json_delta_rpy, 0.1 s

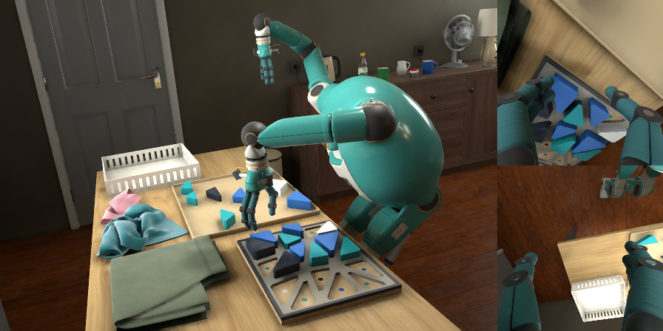R 299 -400 1093, 0 0 -100, 0 100 0, 126, tips 0 -75 146, 12 74 147, -12 74 147. L 495 413 833, 0 0 -100, -74 -67 0, 77, tips 0 48 145, 12 -46 146, -12 -46 146. Base. Camera 658 1480 1361, -12 -94 -33, -98 16 -9

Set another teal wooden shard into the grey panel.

{"left": {"position": {"x": 14.2, "y": -21.4, "z": 0.0}, "rotation": {"roll": 0.1, "pitch": 0.4, "yaw": -6.8}}}
